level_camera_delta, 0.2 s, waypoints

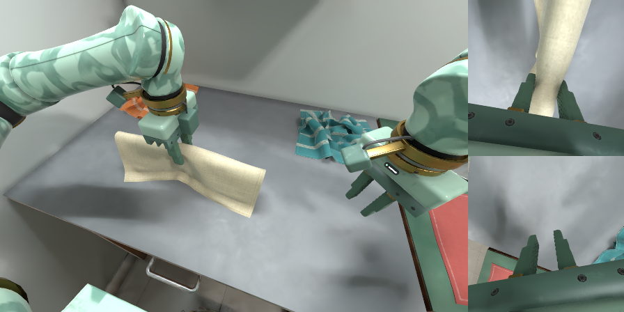R 222 295 146, 0 100 -1, -37 1 93, 24. L -112 305 267, 0 100 0, 32 0 95, 32. Base. Head 18 50. Camera 1189, 0 77 64, 100 0 0

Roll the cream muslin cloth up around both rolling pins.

R500500500 L489486511500500500494 B500500500
